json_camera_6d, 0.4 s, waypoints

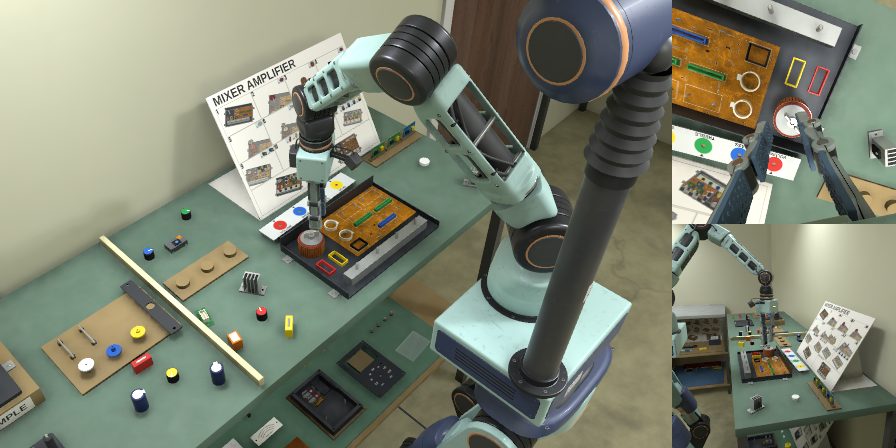R -39 -22 1412, 0 73 69, -17 68 -72, 32. Base. Camera 1904, 1 -73 -68
{"arm": {"position": [-0.039, -0.022, 1.412], "rotation": [0.986, 0.117, -0.121, -0.168, 0.679, -0.715], "gripper": 0.032}, "base": [0.000, 0.000, 0.000]}

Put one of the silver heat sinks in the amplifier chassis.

{"arm": {"position": [0.080, -0.076, 1.460], "rotation": [0.956, -0.199, 0.214, 0.292, 0.656, -0.696], "gripper": 0.046}, "base": [0.000, 0.000, 0.000]}
